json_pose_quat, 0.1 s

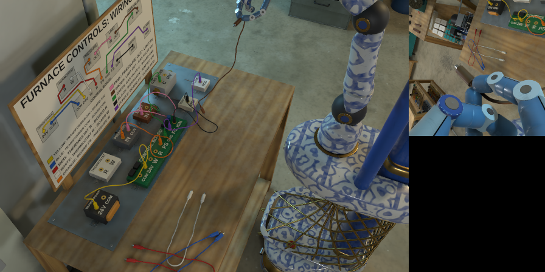R 436 83 1398, 20 73 -65, -14 -63 -76, 12, tips 0 29 102, 8 -1 142, -6 -1 141. Base. Camera 132 1041 2071, 26 -58 -77, -91 -41 1
{"arm": {"position": [0.436, 0.083, 1.398], "rotation": [0.415, -0.901, 0.107, -0.063], "gripper": 0.012, "thumb": [0.000, 0.029, 0.102], "index": [0.008, -0.001, 0.142], "middle": [-0.006, -0.001, 0.141]}, "base": [0.000, 0.000, 0.000]}

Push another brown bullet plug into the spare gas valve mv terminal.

{"arm": {"position": [0.430, 0.035, 1.382], "rotation": [0.351, -0.931, 0.064, -0.079], "gripper": 0.013, "index": [-0.007, -0.001, 0.134], "middle": [0.008, -0.002, 0.132]}}
